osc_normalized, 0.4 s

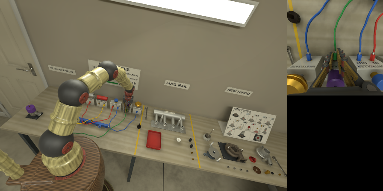R 590 -319 905, 0 2 -100, 16 99 2, 14. Base. Camera -297 -264 1867, 75 -16 -64, -8 -98 15

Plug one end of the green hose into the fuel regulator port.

[0.051, -0.013, 0.019, -0.008, -0.038, 0.014, 1.00, 0.000, 0.000, 0.000]
